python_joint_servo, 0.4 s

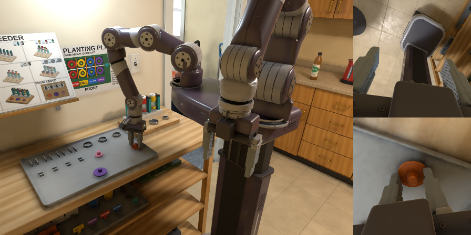R joints 54 66 16 120 0 -23 90, 202 -382 913, 1 -1 -100, -59 81 -1, 34. L joints 17 -19 41 121 0 37 0, 279 255 1214, -1 0 -100, 29 -96 0, 94. Torso joints 926. Base. Camera 651 559 1538, -54 -73 -42, -81 58 3
right.servo_j([0.935, 1.159, 0.275, 2.100, 0.000, -0.406, 1.574])
right.gripper.move(0.034)
left.servo_j([0.297, -0.328, 0.711, 2.118, -0.003, 0.645, 0.002])
left.gripper.move(0.094)
torso.move(0.926)
base.move(0.000, 0.000, 0.000)

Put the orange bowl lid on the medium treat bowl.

right.servo_j([0.938, 1.155, 0.275, 2.103, 0.000, -0.403, 1.571])
right.gripper.move(0.000)
